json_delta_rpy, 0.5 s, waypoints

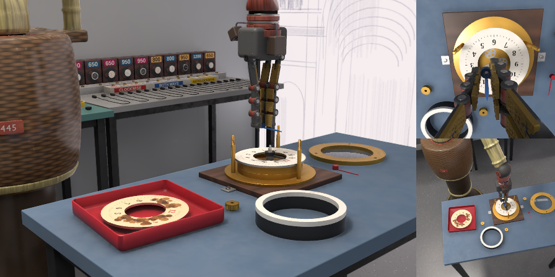R 450 468 130, -1 -1 -100, -27 96 0, 14. Camera 1341 -67 334, -88 41 -23, 43 91 -1

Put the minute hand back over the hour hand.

{"arm": {"position": {"x": 5.0, "y": 18.5, "z": -34.5}, "rotation": {"roll": 0.6, "pitch": -0.3, "yaw": 0.0}, "grip": 0.00}}
